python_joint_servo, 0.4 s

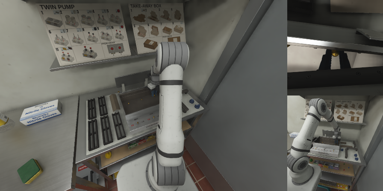R joints 20 30 102 0 48 146, 562 -182 963, 0 0 -100, 25 -97 0, 17. Torso joints 505. Base. Camera 1 121 1542, 68 -25 -68, -35 -94 0
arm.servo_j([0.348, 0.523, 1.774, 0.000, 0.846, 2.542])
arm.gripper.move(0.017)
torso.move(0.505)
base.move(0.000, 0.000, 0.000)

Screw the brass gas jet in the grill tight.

arm.servo_j([0.347, 0.523, 1.775, -0.002, 0.843, 2.886])
arm.gripper.move(0.000)
